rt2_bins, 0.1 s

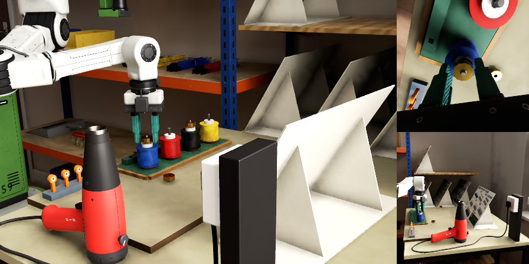R 720 -9 109, 0 0 -100, 83 55 0, 36. Base. Camera 1597 -908 484, -59 76 -28, 79 61 -3

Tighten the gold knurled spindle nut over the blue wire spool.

0 128 128 128 128 128 171 157 128 128 128
